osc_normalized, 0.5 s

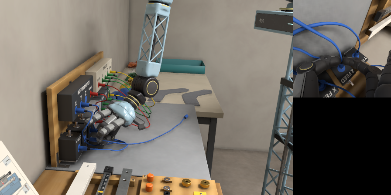R 854 136 42, 66 41 -63, 19 71 67, 3, tips 0 -16 158, 30 125 157, 0 11 160, -30 125 156. Base. Camera 880 1143 529, -18 -94 -30, -98 18 4

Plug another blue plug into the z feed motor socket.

[0.080, -0.020, 0.001, 0.000, 0.000, 0.000, 1.00, 0.000, 0.132, -0.101, 0.000, -0.064, 0.050, 0.000, -0.205, -0.181, 0.000, -0.056, 0.047, 0.000, 0.000, 0.000]
